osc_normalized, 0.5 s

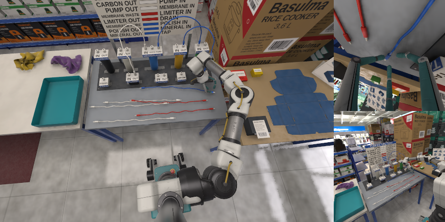R 641 -438 789, -22 -56 -80, 93 -38 1, 38, tips 0 -23 200, 28 15 201, -19 11 199. Base. Camera 160 -15 1736, 35 -6 -93, -16 -99 0

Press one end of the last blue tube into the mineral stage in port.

[-0.021, -0.139, 0.089, 0.471, -0.190, 0.002, 0.61, 0.000, 0.000, 0.000, -0.104, -0.038, -0.018, 0.000, 0.000, 0.000, 0.000, 0.000, 0.000]
